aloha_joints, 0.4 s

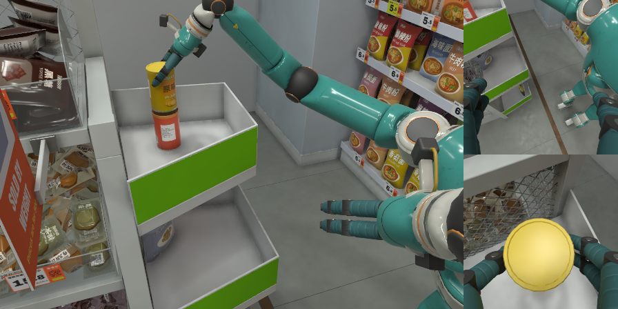R joints 81 85 1 68 -125 99 -78, 579 -634 573, 59 -27 -76, -41 -91 1, 63, tips 0 -42 145, 12 37 147, -12 39 146. L joints 113 58 -34 96 -47 91 -122, 403 29 614, -28 -68 -68, -92 40 -2, 126, tips 0 75 145, 12 -74 147, -12 -74 147. Torso joints 382. Camera 700 306 963, -26 -78 -57, -95 32 -1
[1.975, 1.014, -0.586, 1.671, -0.823, 1.593, -2.132, 1.00, 0.000, 0.075, 0.145, 0.012, -0.074, 0.147, -0.012, -0.074, 0.147, 1.406, 1.491, 0.021, 1.187, -2.180, 1.721, -1.363, 0.50, 0.000, -0.042, 0.145, 0.012, 0.037, 0.147, -0.012, 0.039, 0.146, 0.382]

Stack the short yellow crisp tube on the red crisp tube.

[1.969, 1.015, -0.587, 1.674, -0.824, 1.591, -2.134, 1.00, 0.000, 0.075, 0.145, 0.012, -0.074, 0.147, -0.012, -0.074, 0.147, 1.381, 1.470, 0.047, 1.194, -2.206, 1.727, -1.371, 0.38, 0.000, -0.023, 0.142, 0.012, 0.023, 0.145, -0.012, 0.023, 0.144, 0.383]
